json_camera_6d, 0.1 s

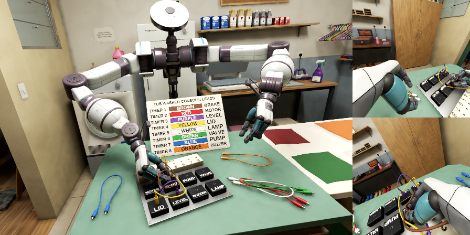R -37 236 758, 83 56 4, -27 45 -85, 0, tips 23 43 154, 26 69 156, 9 56 78. L 281 75 778, -51 81 28, -2 -33 94, 21, tips 21 -29 153, 23 -87 155, 9 -55 93. Base. Camera 536, -7 -93 -35
{"right": {"position": [-0.037, 0.236, 0.758], "rotation": [0.498, -0.695, -0.519, -0.267, 0.446, -0.854], "gripper": 0.000, "thumb": [0.023, 0.043, 0.154], "index": [0.026, 0.069, 0.156], "middle": [0.009, 0.056, 0.078]}, "left": {"position": [0.281, 0.075, 0.778], "rotation": [-0.859, -0.476, -0.188, -0.020, -0.335, 0.942], "gripper": 0.021, "thumb": [0.021, -0.029, 0.153], "index": [0.023, -0.087, 0.155], "middle": [0.009, -0.055, 0.093]}, "base": [0.000, 0.000, 0.000]}

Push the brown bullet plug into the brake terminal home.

{"right": {"position": [-0.037, 0.241, 0.760], "rotation": [0.505, -0.688, -0.522, -0.269, 0.449, -0.852], "gripper": 0.000, "thumb": [0.024, 0.062, 0.146], "index": [0.028, 0.051, 0.148], "middle": [0.009, 0.055, 0.082]}, "left": {"position": [0.281, 0.076, 0.776], "rotation": [-0.859, -0.476, -0.188, -0.020, -0.336, 0.942], "gripper": 0.021, "thumb": [0.022, -0.029, 0.153], "index": [0.023, -0.087, 0.155], "middle": [0.009, -0.055, 0.093]}, "base": [0.000, 0.000, 0.000]}
